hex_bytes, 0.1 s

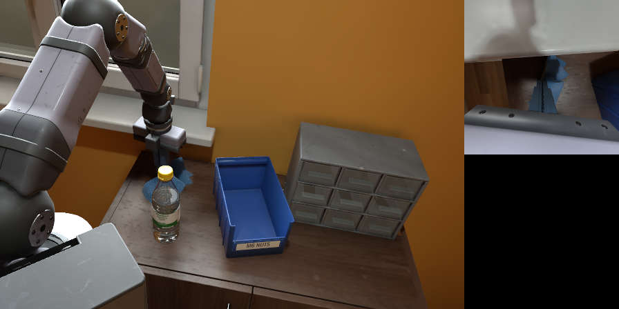R -124 698 768, 3 100 8, 94 0 -35, 2. Camera 738, 6 62 78, 99 -10 0

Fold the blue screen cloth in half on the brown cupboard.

8167AC84E800800800FF3
